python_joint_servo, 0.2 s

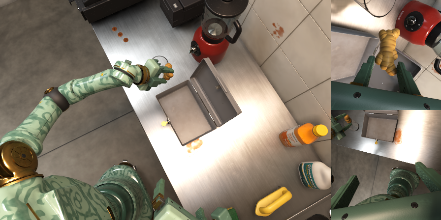R joints 103 26 -60 109 -120 118 25, 386 -26 448, 21 38 -90, 43 -87 -26, 110. L joints 24 42 -9 109 64 -88 -33, 550 357 188, 71 -8 -70, 69 23 68, 43. Torso joints 451. Camera 388 53 1042, 11 21 -97, 89 -46 0
right.servo_j([1.799, 0.447, -1.042, 1.907, -2.102, 2.062, 0.432])
right.gripper.move(0.110)
left.servo_j([0.418, 0.737, -0.149, 1.903, 1.121, -1.537, -0.569])
left.gripper.move(0.043)
torso.move(0.451)

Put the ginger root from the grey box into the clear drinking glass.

left.servo_j([0.388, 0.707, -0.052, 1.882, 1.120, -1.532, -0.320])
left.gripper.move(0.039)
